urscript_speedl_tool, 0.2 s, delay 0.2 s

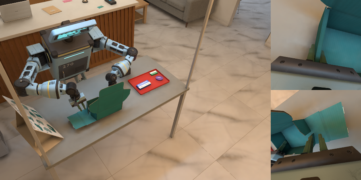R -343 1224 1048, 25 97 -1, -86 21 -47, 19. L -113 1331 1233, 18 89 -41, -78 -12 -61, 9. Base. Camera 2178, 3 70 72, 100 -4 0

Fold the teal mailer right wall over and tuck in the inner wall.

speedl(in_tool([0.040, 0.186, 0.010, 0.55, -0.04, 0.07]), a=5) # right
rq_move(230) # right
speedl(in_tool([0.021, -0.046, 0.002, 0.00, 0.00, 0.00]), a=5) # left
rq_move(237) # left
set_base([0.000, 0.000, 0.00])
